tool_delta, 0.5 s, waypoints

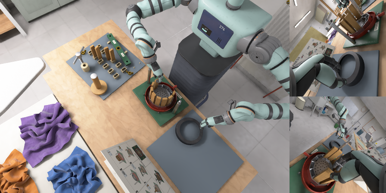R 92 793 447, 3 100 -2, 53 -3 -85, 13, tips 12 26 105, 20 50 106, 6 52 105. L 344 861 210, -10 98 -15, 98 12 13, 26, tips 12 -20 105, 20 -59 105, 5 -58 105. Base. Camera 952, 3 92 40, 100 -4 0

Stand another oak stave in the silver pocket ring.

R454479452500499561508t500497500i500506500m500504500 L500500500500500500501t500500500i500500500m500500500 B500500500
